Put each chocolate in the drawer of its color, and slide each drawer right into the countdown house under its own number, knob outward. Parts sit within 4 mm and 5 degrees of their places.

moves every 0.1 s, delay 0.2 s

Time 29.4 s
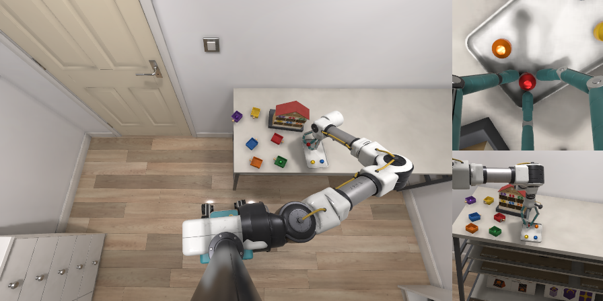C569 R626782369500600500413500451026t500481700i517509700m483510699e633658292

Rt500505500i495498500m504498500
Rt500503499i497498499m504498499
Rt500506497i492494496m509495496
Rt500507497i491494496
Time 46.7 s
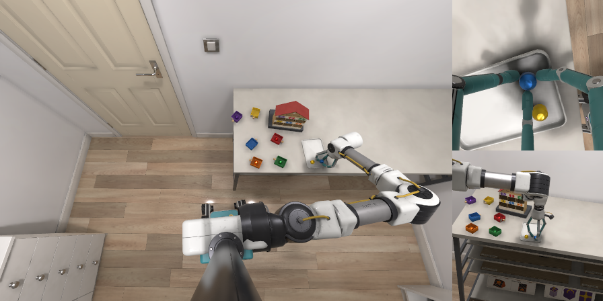C569 R642783342500600500430500429025t500481700i516509699m484509700e640656266

Rt500502499i498499499m503499499
Rt500505498i492495497m507495497
Rt500507497i490494496m509494496
Ri491495497
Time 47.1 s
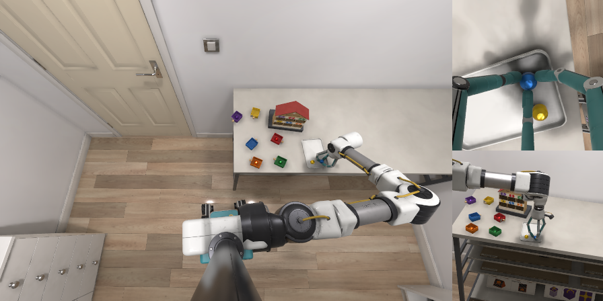C569 R642783342500600500430500429020t500485700i515509700m486508700e640656266

hold
Rt500506498
hold
hold
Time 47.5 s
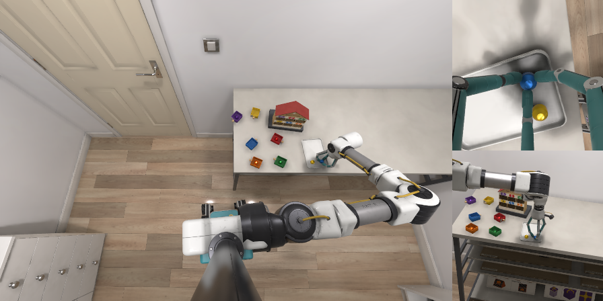C569 R642783342500600500430500429018t500485699i514508699m487507699e640656266

R495487500
R488476502
R472465509
R454463514
R439466520
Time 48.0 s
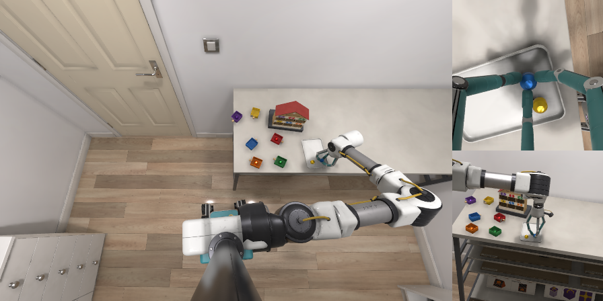C569 R640778343500600500430500429018t500485699i514508699m487507699e640656264

R431473522
R427482521
R425489520
R424493519e489498545
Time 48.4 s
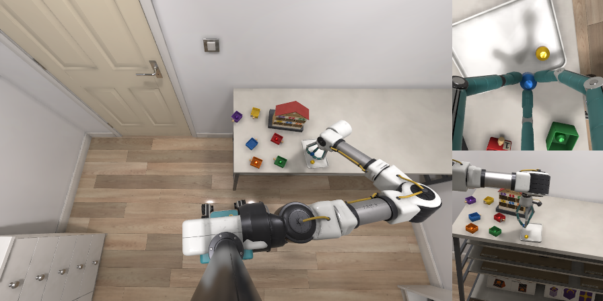C569 R620768350500600500430501429018t500485699i514508699m487507699e640655267

R423495518e486496549
R423496518
R423496517
R423497517
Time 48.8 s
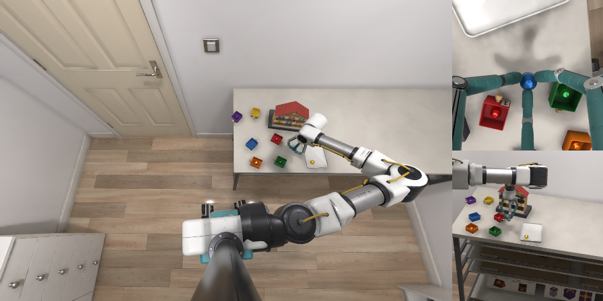C569 R594766357500600500430500429018t500485699i514508699m487507699e637655282

R422497517
R422498517e466501554
R424499517e462500553
R429501515e461502548
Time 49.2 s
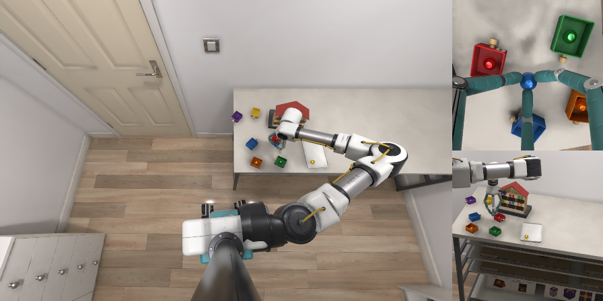C569 R568765363500600500430500429018t500485699i514508699m487507699e628655301

R437502513
R451504510
R466505506
R482504503
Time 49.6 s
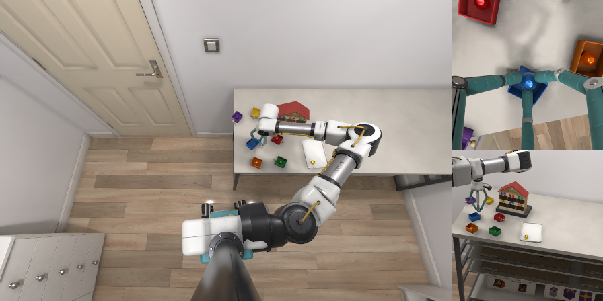C569 R545766368501600500430500429018t500485699i514508699m487507699e615656319

hold
hold
R499499499
hold
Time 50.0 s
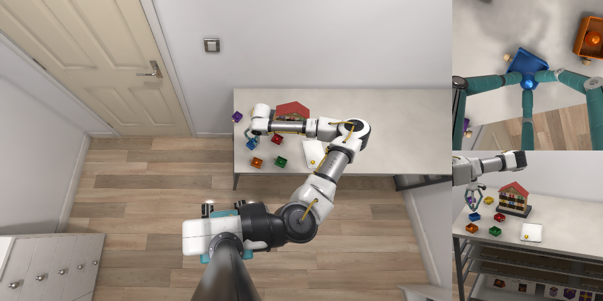C569 R539767370500600500430500429018t500485699i514508699m487507699e609658324

R499501499
R499510500
R499521500
R499526500
R499523500
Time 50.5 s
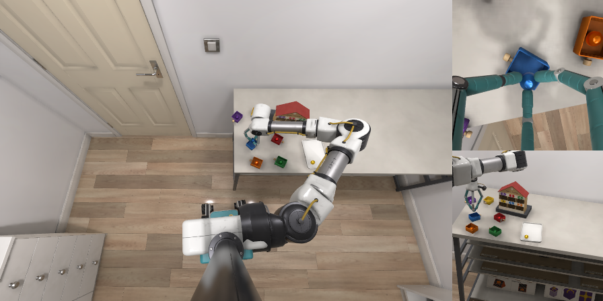C569 R539768370500600500430500429018t500485699i514508699m487507699e609658324

R499515500
R499509499t500504499i493496498m507497498
R499504499t500501499i498499499m502499499
Rt500499500i501500500m499500500
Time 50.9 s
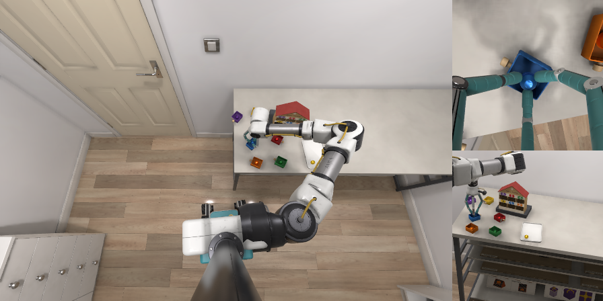C569 R538777370500600500430500429018t500485699i514508699m487507699e607663325

Rt500499500i501501500m499500500
Rt500498500i502501500m498501500
Rt500498500i502501500m498501500
Rt500498500i502501500m498501500
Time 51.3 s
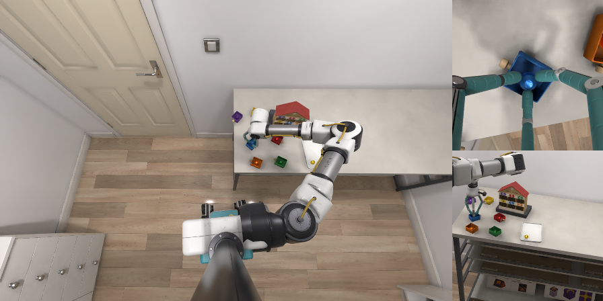C569 R538778371500600500430500429021t500484699i516509699m486508700e606663326

Rt500498500i501500500m498501500
Rt500499500
hold
hold
R500495499m499501500
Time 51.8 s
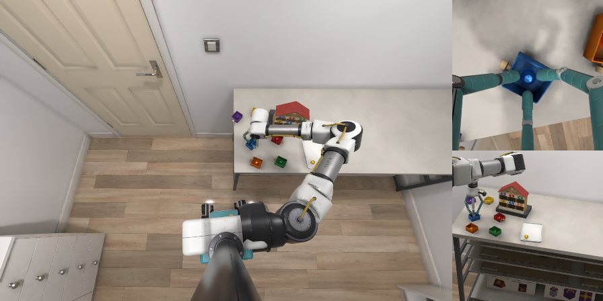C569 R538778371500600500430500429026t500481699i517510699m483509699e607663326

R501491498500501500500t500497500i502501500m497502500
R505484497500504500500m497502500e509490494
R513478494500507500500e516487488
R532475488500510500500i501501500e530486474
R551476481500511500500t500499500e542487459
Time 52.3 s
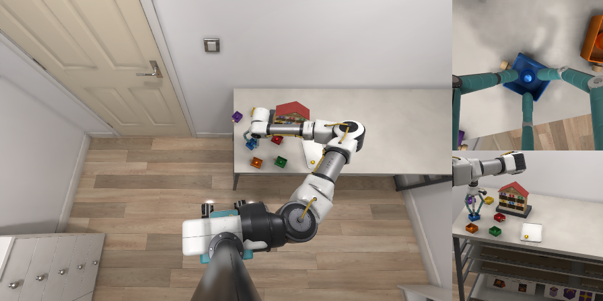C569 R540775370500600500428500431031t500478699i519511699m481511699e608662325

R566480475500510500500e548489447
R573485473500508500500e547491441
R575490472500507500500e544493436
R575493472500506499500
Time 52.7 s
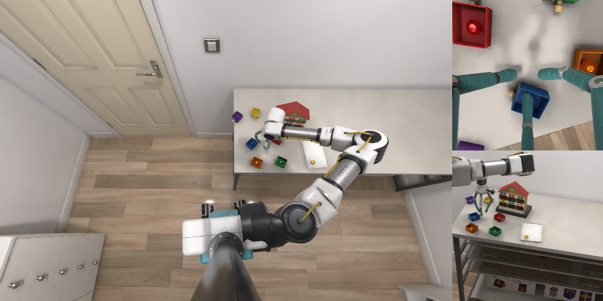C569 R557768364500600500420500440033t500477699i520511700m480511699e620658313

R575494472500506499500
R575496473499506499500
R575499473499507500500
R575503474499508500500
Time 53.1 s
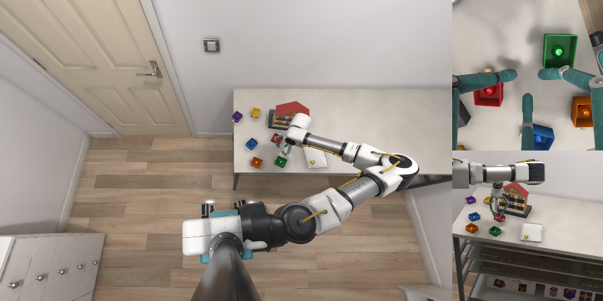C569 R583765355500600501416500446033t500477699i520511700m480511699e634655291

R574507474500511499500
R571510476500513499500
R564514478500515499500
R554516482500516499500
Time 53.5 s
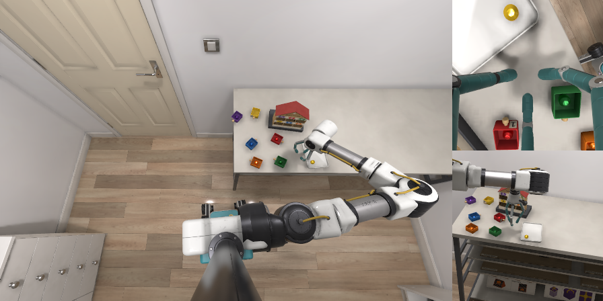C569 R609767347499600500410499455033t500477699i520511700m480511699e640656271

R538516487500516499500
R523514492500514499500
R510508496500509499500
hold
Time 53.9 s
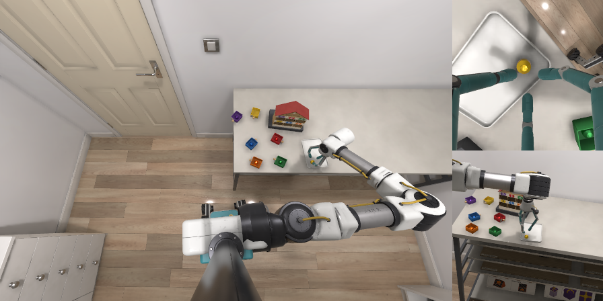C569 R627773341500600500404500473033t500477699i520511700m480511699e641655261

hold
hold
R498506499
R498514500
R498519500
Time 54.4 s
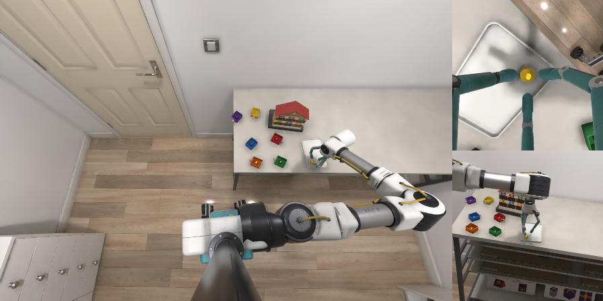C569 R629774341500600500402500478033t500477699i520511700m480511699e641655261

R498519500
R499514499
R499509499501500500500
hold
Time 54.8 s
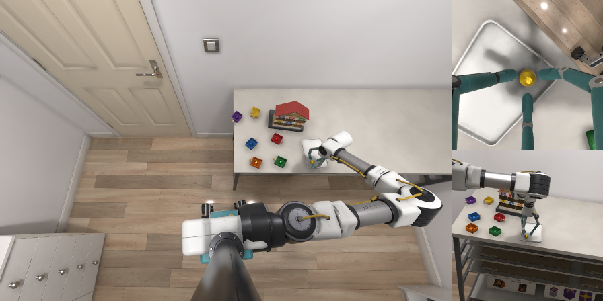C569 R628780341500600500402500478033t500477699i520511700m480511699e641656265

hold
hold
Rt500502500i498499500m502499500
Rt500504500i496498500m504498500
